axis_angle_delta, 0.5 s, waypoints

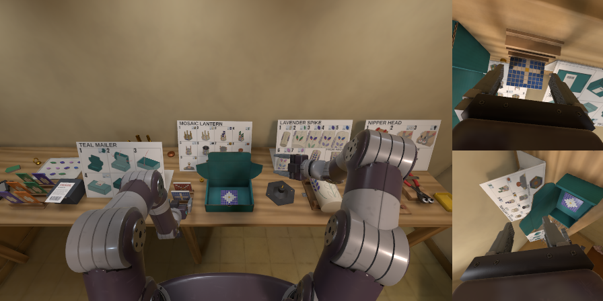R 551 -219 277, 61 62 -49, -63 0 -78, 60. L 489 222 71, 82 5 -57, -5 100 2, 94. Base. Camera 25 -1 865, 72 0 -70, 0 -100 0

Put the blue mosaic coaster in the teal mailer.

right position: 0.0 0.0 0.0
left position: 3.2 -0.1 -1.3
base: 0.0 0.0 0.0
